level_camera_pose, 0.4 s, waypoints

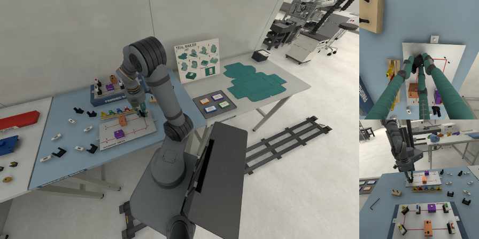R -239 616 488, -1 100 0, 93 0 -38, 31. Base. Camera 663, 0 81 58, 100 0 0
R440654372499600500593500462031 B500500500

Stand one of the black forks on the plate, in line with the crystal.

R440656372500600500593500463023
